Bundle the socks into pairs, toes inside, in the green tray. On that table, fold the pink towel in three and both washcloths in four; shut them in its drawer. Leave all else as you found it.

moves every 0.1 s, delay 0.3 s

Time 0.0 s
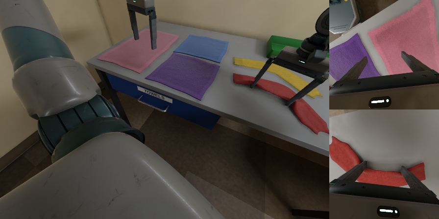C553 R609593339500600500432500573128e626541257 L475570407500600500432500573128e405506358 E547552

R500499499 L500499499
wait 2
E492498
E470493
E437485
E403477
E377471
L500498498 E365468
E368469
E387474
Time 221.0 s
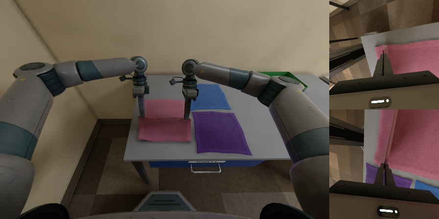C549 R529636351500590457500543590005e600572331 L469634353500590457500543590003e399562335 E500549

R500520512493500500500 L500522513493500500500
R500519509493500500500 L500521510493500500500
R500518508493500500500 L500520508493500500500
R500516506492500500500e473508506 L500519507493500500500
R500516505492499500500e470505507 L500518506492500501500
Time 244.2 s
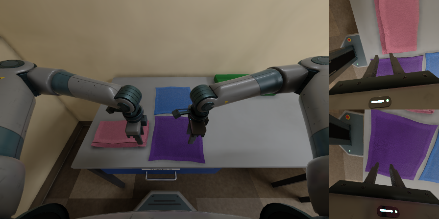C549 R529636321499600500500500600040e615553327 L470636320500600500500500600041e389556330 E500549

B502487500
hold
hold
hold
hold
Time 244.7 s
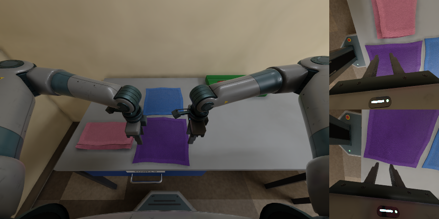C549 R529636321499600500500500600040e611553327 L469635320500600500500500600041e386556330 E500549

hold
R499505490 L500504492
R495510481501501500500 L498510484501501500500
R492514474501502500500 L497514477501502500500
R492514472 L497515476501502500500
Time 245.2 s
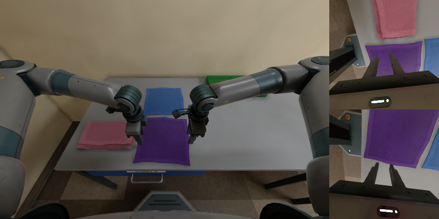C549 R530636321500600500500500600040e613553327 L470636321500600500500500600041e387556330 E500549

R492515472501502500500 L498515476501502500500
R493515472501502500500 L498515476501502500500
R493516472501502500500 L498515476501502500500
R493515473501502500500e481520506 L498515477501502500497
R492515475501502500500e481517507 L499513481
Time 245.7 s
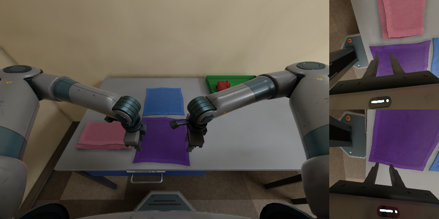C549 R527642311500600501503499600040e607560330 L469642312500600501503499600041e388562330 E500549

R494510483e484512504 L499508488
R497506491 L500503495500501500500
R499501497
R500500498
hold
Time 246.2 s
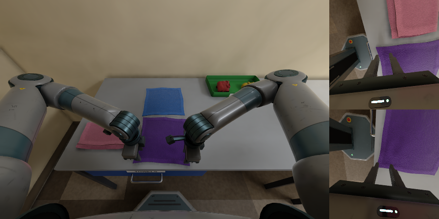C549 R524648301500600503506497600040e600567333 L469647305500600503505497600038e390568330 E500549

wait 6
R499499499
hold
hold
hold
hold
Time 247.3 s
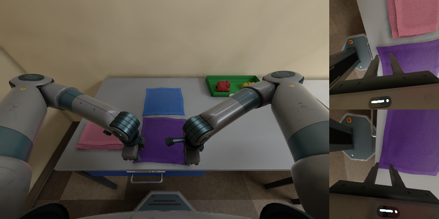C549 R524648301500600503506497600040e600567333 L468647305500600502505498600038e390568330 E500549

R501499500 L500499500 B499500500
R501499503 L500499502 B497500500
R500499506 L500499505 B494501500
R500499508 L500499508 B491501500
R499499511 L500499512 B489500500
R500499514 L500500515 B487499500
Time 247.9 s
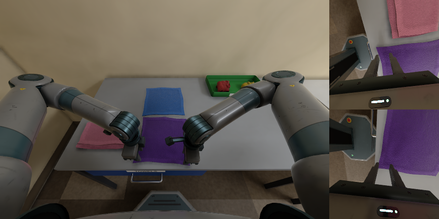C549 R524648302500600502506498600040e600567332 L468647305500600502506498600038e389567329 E500549

R500499517 L501500517 B486500500
R501500518 L501500517 B485500500
R500499517 L500499516 B485500500
R500499515 L499499515 B487500500
R500499513 L500499514 B489500500
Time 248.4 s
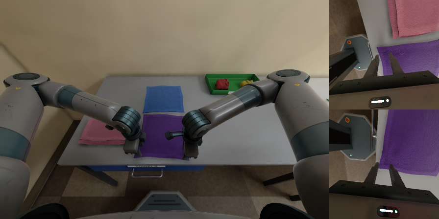C549 R523648308500600502506498600040e603565332 L468647312500600502506498600038e387566329 E500549

R500500512 L500499512 B491500500
R500500509 L500500509 B493500500
L500499504
R500499501
hold
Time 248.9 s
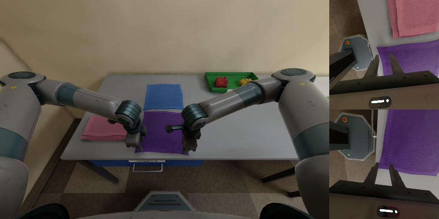C549 R524648314500600502506498600040e604564331 L469647318500600502506498600038e386565329 E500549

hold
hold
hold
R500502497 L499503497
R499506496 L499507496
